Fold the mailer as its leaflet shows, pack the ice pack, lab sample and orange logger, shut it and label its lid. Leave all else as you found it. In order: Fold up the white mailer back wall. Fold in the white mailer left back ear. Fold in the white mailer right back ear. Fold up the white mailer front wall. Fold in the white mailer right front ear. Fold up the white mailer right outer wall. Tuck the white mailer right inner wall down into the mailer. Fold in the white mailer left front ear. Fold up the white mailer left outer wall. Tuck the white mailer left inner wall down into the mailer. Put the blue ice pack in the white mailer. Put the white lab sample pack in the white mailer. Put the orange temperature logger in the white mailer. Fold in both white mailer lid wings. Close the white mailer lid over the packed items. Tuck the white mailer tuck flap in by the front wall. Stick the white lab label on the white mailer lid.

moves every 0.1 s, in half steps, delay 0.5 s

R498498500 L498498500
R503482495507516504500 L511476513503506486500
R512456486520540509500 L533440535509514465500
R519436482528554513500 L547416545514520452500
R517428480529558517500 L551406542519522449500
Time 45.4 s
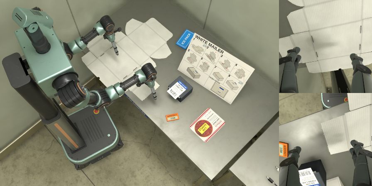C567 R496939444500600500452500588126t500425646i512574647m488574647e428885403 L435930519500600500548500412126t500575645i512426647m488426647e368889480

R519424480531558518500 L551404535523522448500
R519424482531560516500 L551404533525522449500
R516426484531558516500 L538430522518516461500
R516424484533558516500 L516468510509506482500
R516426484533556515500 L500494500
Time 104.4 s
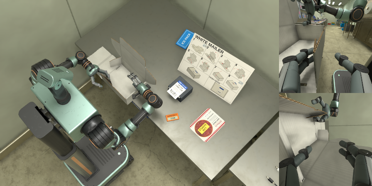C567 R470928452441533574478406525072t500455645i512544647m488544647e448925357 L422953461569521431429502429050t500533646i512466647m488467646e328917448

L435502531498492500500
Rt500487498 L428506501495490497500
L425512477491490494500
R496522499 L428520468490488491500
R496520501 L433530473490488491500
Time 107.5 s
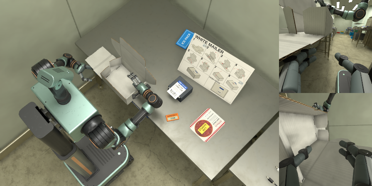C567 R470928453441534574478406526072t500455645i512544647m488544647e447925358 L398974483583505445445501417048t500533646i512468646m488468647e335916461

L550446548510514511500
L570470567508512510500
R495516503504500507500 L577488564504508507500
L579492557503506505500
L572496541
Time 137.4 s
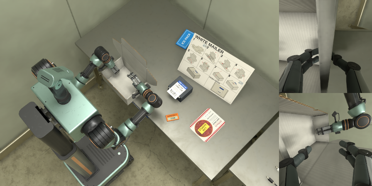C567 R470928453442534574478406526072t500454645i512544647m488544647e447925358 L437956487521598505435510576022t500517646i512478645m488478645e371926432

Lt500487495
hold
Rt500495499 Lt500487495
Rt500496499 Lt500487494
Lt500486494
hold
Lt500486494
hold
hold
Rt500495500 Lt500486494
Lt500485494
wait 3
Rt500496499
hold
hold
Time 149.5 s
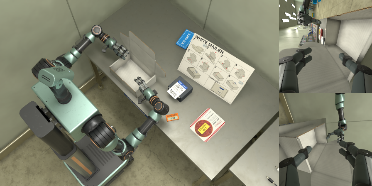C567 R481920442445530578483405525072t500454646i512544647m488544647e459925342 L457925494574531440476595519072t500545645i512456647m488456646e360915471

L504522493t500505500
L503522495t500507500
L501516496t500509500
L498496500t500511500
L493474504t500511500
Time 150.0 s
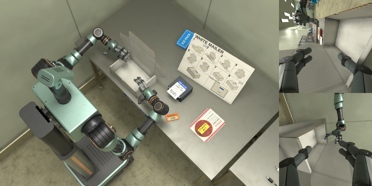C567 R481920441445531578482405525072t500454646i512544647m488544647e459925343 L459928492574532441476595521068t500541645i512456647m488456646e362916469

L479456519t500509499
L464450530t500501500
L469466523t500497500
L487484509t500495500
L498494501
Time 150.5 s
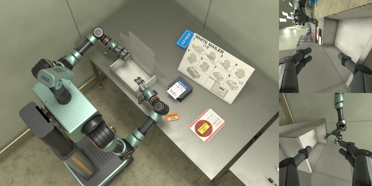C567 R481920441445530578483405525072t500454646i512544647m488544647e459925343 L459927493574533441474594521072t500545646i512456647m488456646e362916469

hold
hold
hold
hold
hold
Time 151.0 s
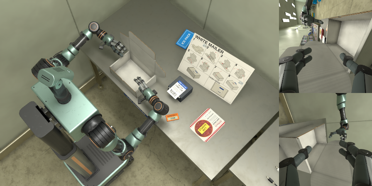C567 R481920441445531578483405525072t500454646i512544647m488544647e459925342 L453919498574531440476595520073t500546645i512456647m488456646e357912474

L468496529498482518500t500508500i500492500m500491500
L436494560496466534500t500516500i500484500m500484500
L419494570494460540500
L419494568494460540500
L423494569494460542500
L427494568492462539500
L427494568492460539500
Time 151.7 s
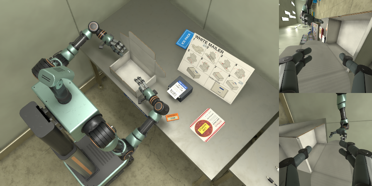C567 R481920442445530578483405525072t500454646i512544647m488544647e459925342 L451919501575534444470594517075t500547645i512454647m488454647e353911476

L427494568494460540500
L425492568494460542500
L430492565494462540500
L457494539496476524500
hold
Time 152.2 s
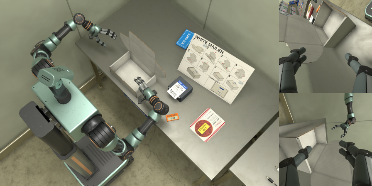C567 R481920442445531578483405525072t500454646i512544647m488544647e459925342 L430919521573561470435575494103t500561645i512440647m488441646e330896485

L499498498
hold
hold
hold
L501498496
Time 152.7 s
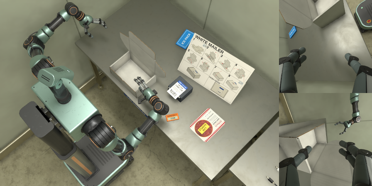C567 R481920442445531578483405525072t500454646i512544647m488544647e459925343 L412918539556582487420550466104t500561645i512440647m488441646e325884490

L501498494
hold
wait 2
R499496498 L500494498
R500486498e500488502 L500484498e504492501
R500474498e500474500 L499472496e502476500
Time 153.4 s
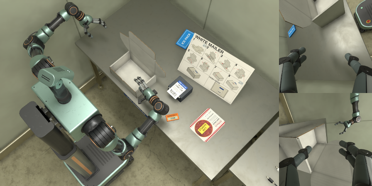C567 R481920442445531578483405525072t500454646i512544647m488544647e459925343 L412918539556582487420550466104t500561645i512440647m488441646e325884490

R501462496e500462500 L499460496e502464500
R499452496e502458500 L499452496e502460500
R499446496e503456503 L499444498e503456503
R500450498e501458502 L499450498e504458501
R500454498e501458502 L501454496e504460501
R500456498e500458502 L501456496e504462501
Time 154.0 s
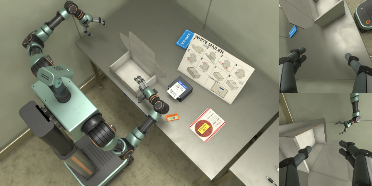C567 R481916442445531578483405525072t500454646i512544647m488544647e459922343 L413914539556582487420550466104t500561645i512440647m488441646e325881490

R499456496e500458500 L499454498e502460500
R499460496e500460500 L499458498e502462500
R499458498e500460502 L499458496e502462500
R500460498e500460502 L499458496e504464499
R500460498e500460502 L499460498e504464499
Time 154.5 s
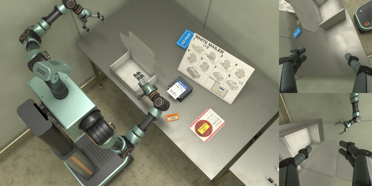C567 R481903442445531578483405525072t500454646i512544647m488544647e460911343 L413901539556582487420550466104t500561645i512440647m488441646e325870490

R501460496e500460500 L500458498e504464501
R499458496e500458500 L501456496e504462501
R499458496e500458500 L499456496e502462499
R499466498e498460501 L499466496e502466499
R500476498e498466501 L499476496e505474497
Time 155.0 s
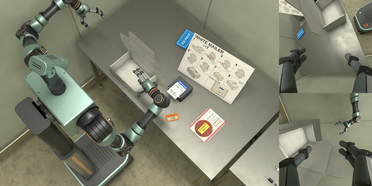C567 R481892442445531578483405525072t500454646i512544647m488544647e459899343 L412890539556582487420550466104t500561645i512440647m488441646e324858490

hold
hold
hold
hold
hold
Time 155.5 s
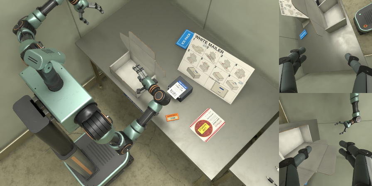C567 R481882442445531578483405525072t500454646i512544647m488544647e459888343 L413880539556582487420550466104t500561645i512440647m488441646e325847490

hold
B505500494
B513500484
B522500472
B530500462
B538500452
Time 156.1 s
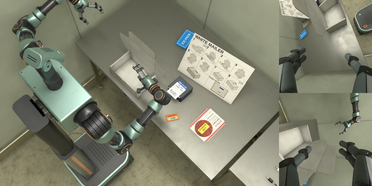C567 R481881442445531578483405525072t500454646i512544647m488544647e459886343 L413880539556582487420550466104t500561645i512440647m488441646e325846490

B546499443
L504498499 B551499436
B556498429
B560498424
B561497423
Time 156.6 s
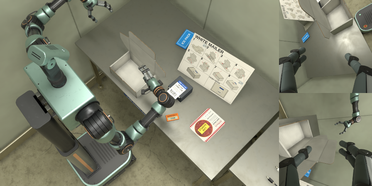C567 R491881440451531582484405526072t500454646i512544647m488544647e463886343 L431879542555582483418550472104t500561645i512440647m488441646e340846500

B562497421
B560497424
B557498428
B555498430
B551498435
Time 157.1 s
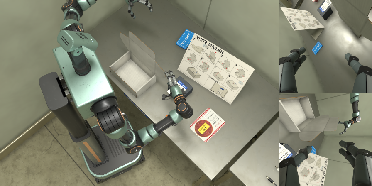C567 R528881430473531591491405529072t500454646i512544647m488544647e476886343 L494880544549582470413550493104t500561645i512440647m488441646e396846525

B544499444
B536500453
B529500462
B521500473
B512500486
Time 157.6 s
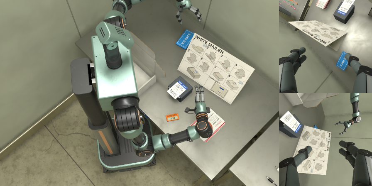C567 R565881407499531595500405531072t500454646i512544647m488544647e489886338 L564880525539582457415549518104t500561645i512440647m488441646e464845536

hold
hold
hold
hold
hold
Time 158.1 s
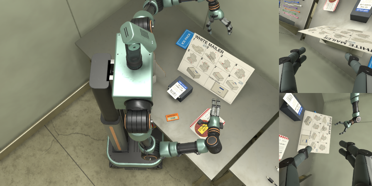C567 R583881389515531594505405530072t500454646i512544647m488544647e496886334 L602880506531582452419549532104t500561645i512440647m488441646e504845533

hold
hold
hold
hold
L474530522507502506500
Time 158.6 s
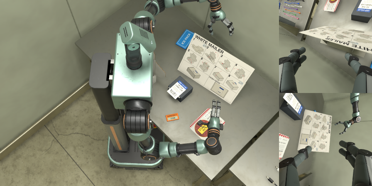C567 R582881388516531594505405530072t500454646i512544647m488544647e497886334 L603879505531582451420550533104t500561645i512440647m488441646e507846533

L453564546516506510500
L445576556517506513500
L442576558517506513500
L442576560519506513500
R499498498 L443574556519504513500
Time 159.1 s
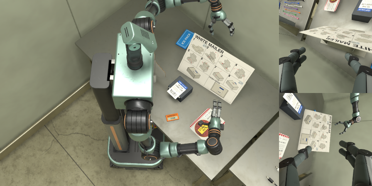C567 R583881388516531594505405530072t500454646i512544647m488544647e497886334 L603880505531582451420550533104t500561645i512440647m488441646e507846533

L443574554521506516500
L443574554521506516500
L443574554521506514500
L443574554522506512500
L442578551522506510500
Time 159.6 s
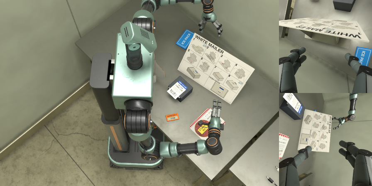C567 R583881388516531594505405530072t500454646i512544647m488544647e497886334 L590900520519591464417535544104t500561645i512440647m488441646e499843536

L442582550523504508500
L443580548524504504500
L448576543522502501500
L467564525
L485556509504500499500
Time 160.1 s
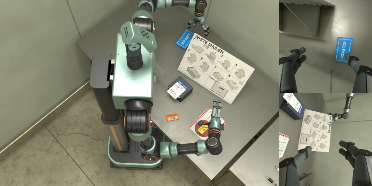C567 R583881388516531594505405530072t500454646i512544647m488544647e497886334 L575921536505598481416515553104t500561645i512440647m488441646e495847534

L500546500
L501542496502500500500
L499526496
L499508498
L496500499
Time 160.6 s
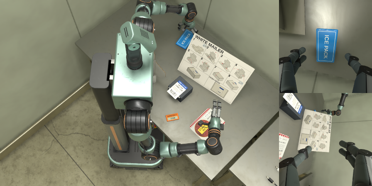C567 R583881388516531594505405530072t500454646i512544647m488544647e497886334 L561943549501600499418502557104t500561645i512440647m488441646e490855530

hold
hold
hold
L501518502
L502538507
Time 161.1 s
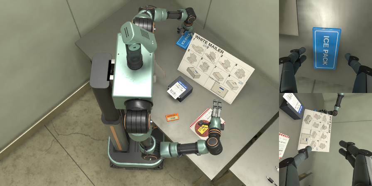C567 R583881388516531594505405530072t500454646i512544647m488544647e497886334 L561953549501600499418501557104t500561645i512440647m488441646e492862524

L501538502
L500530500
L498516500
hold
hold
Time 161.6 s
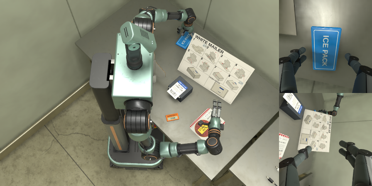C567 R583881388516531594505405530072t500454646i512544647m488544647e497886334 L562956549501600499418501557104t500561645i512440647m488441646e493863523

hold
hold
hold
L500496498
hold
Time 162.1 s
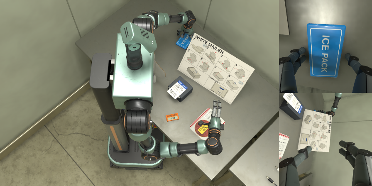C567 R583881388516531594505405530072t500454646i512544647m488544647e497886334 L562962550501600499418501557104t500561645i512440647m488441646e498866519

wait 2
Lt500493500i500504500m500506500
hold
Li500504500m500506500
Li500504500m500506500
L498498500i500504500m500506500
Lt500499500i500505500m500506500
Lt500497500i500505500m500501500
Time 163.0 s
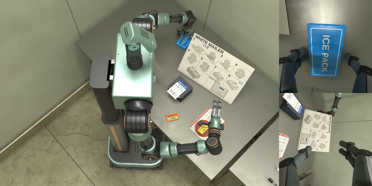C567 R583881388516531594505405530072t500454646i512544647m488544647e497886334 L562962550501600499418501557101t500560645i512441647m488442646e498866519

Lt500496500i500505500
Lt500496500i500505500
Lt500496500i500505500
Lt500500501i500501500m500502500
Lt500492500i500506500m500507500
